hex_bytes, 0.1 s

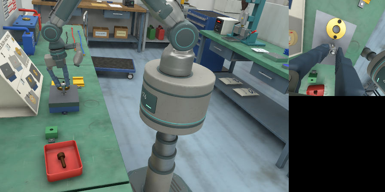R -311 506 999, 17 98 6, 94 -18 29, 23. Camera 620, 5 47 88, 99 -12 0

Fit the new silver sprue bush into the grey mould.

7FB7F2846800800800FEA
